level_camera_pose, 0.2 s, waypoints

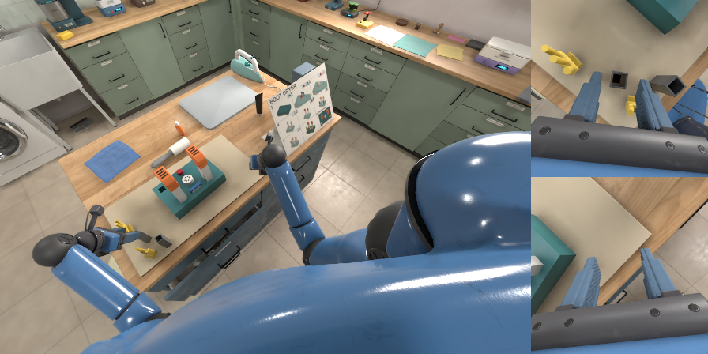R -28 674 472, -23 86 45, 97 19 13, 52. L -475 697 201, 10 90 43, 97 0 -24, 44. Base. Camera 1710, 0 85 53, 100 0 0
R493668368477586545597519513052 L381674300510590543597500476044 B500500500

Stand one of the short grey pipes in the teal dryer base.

L382679301510590543597500476044
